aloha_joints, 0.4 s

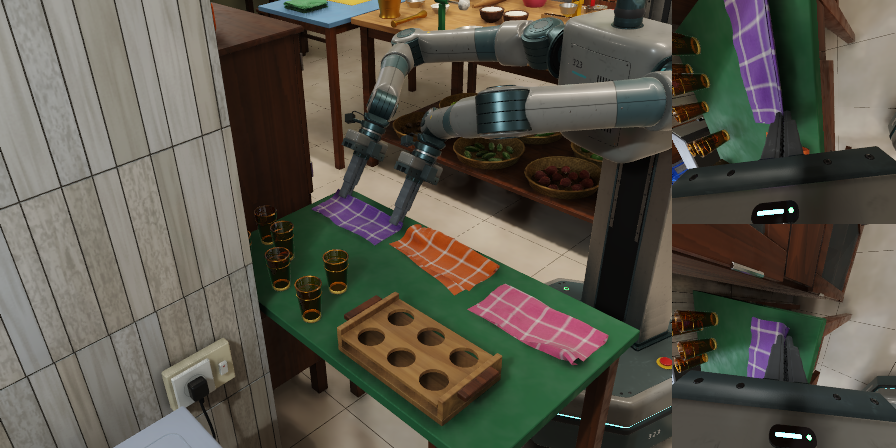R joints 68 67 -83 119 -129 55 -44, 631 -343 767, 56 15 -82, -79 -21 -58, 3. L joints 95 -12 -114 94 63 -84 38, 582 -149 767, 55 14 -82, -79 -21 -57, 2. Torso joints 586. Base. Camera 1282 1109 1648, -33 -78 -52, -90 43 -7
[1.665, -0.215, -1.997, 1.649, 1.105, -1.461, 0.669, 0.02, 1.188, 1.174, -1.444, 2.071, -2.244, 0.968, -0.772, 0.02, 0.586, 0.000, 0.000, 0.000]

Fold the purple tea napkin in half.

[1.664, -0.216, -1.998, 1.649, 1.105, -1.461, 0.670, 0.11, 1.188, 1.174, -1.444, 2.071, -2.240, 0.972, -0.770, 0.13, 0.585, 0.000, 0.000, 0.000]
